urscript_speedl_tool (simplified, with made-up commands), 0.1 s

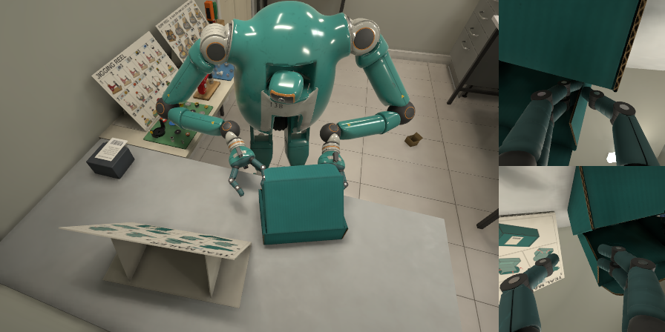R -14 685 482, 34 22 -91, 94 -18 31, 58, tips 0 -44 145, 12 32 147, -12 31 147. L 236 696 453, -12 21 -97, 98 18 -8, 0, tips 0 7 144, 12 -7 147, -12 -7 146. Base. Camera 1580, -3 77 64, 100 4 0

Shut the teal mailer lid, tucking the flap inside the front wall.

right: speedl(in_tool([-0.062, -0.150, 0.063, -0.02, 0.41, -0.47]), a=5)
right: rq_move(152)
right: set_thumb([0.000, 0.015, -0.005])
right: set_index([0.000, 0.000, 0.000])
right: set_middle([0.000, 0.000, 0.000])
left: speedl(in_tool([0.000, 0.000, 0.000, 0.00, 0.00, 0.00]), a=5)
left: rq_move(254)
left: set_thumb([0.000, 0.000, 0.000])
left: set_index([0.000, 0.000, 0.000])
left: set_middle([0.000, 0.000, 0.000])
set_base([0.000, 0.000, 0.00])
